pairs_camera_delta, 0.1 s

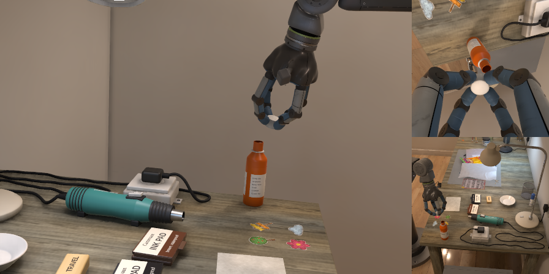R 131 -36 938, -25 85 46, -41 -52 75, 20, tips 0 -19 145, 18 0 144, 0 17 144, -18 0 144. Camera 1116, 6 -97 -24

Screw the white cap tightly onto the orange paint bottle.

position x=-8 y=-6 z=+0 rotation rx=+1.6 ry=-0.7 rz=+1.0 grip=-15 thumb thumb_x=+0 thumb_y=+10 thumb_z=-5 index index_x=-15 index_y=-1 index_z=-8 middle middle_x=+0 middle_y=-14 middle_z=-8 ring ring_x=+15 ring_y=+1 ring_z=-9
